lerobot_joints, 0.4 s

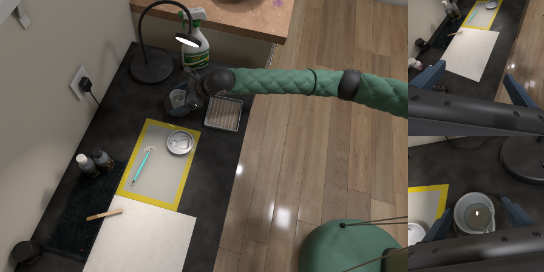R joints 44 36 -37 85 -143 58 19, 1018 -323 798, 74 13 -66, 17 -98 0, 92. L joints 32 60 -15 108 96 -70 121, 772 407 1002, 44 -66 -61, -89 -23 -39, 110. Torso joints 594. Camera 790 201 1674, 9 -42 -90, -96 -26 3
{"right_j1.pos": 44.0, "right_j2.pos": 36.0, "right_j3.pos": -36.7, "right_j4.pos": 84.8, "right_j5.pos": -143.1, "right_j6.pos": 57.5, "right_j7.pos": 18.8, "right_grip.pos": 83, "left_j1.pos": 32.1, "left_j2.pos": 60.4, "left_j3.pos": -15.0, "left_j4.pos": 108.0, "left_j5.pos": 95.9, "left_j6.pos": -69.7, "left_j7.pos": 121.3, "left_grip.pos": 100, "t1.pos": 594.5}

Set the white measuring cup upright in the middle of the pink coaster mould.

{"right_j1.pos": 42.9, "right_j2.pos": 38.8, "right_j3.pos": -35.7, "right_j4.pos": 90.5, "right_j5.pos": -142.5, "right_j6.pos": 60.5, "right_j7.pos": 20.7, "right_grip.pos": 97, "left_j1.pos": 32.1, "left_j2.pos": 60.4, "left_j3.pos": -14.9, "left_j4.pos": 108.1, "left_j5.pos": 95.9, "left_j6.pos": -69.7, "left_j7.pos": 121.3, "left_grip.pos": 100, "t1.pos": 594.6}
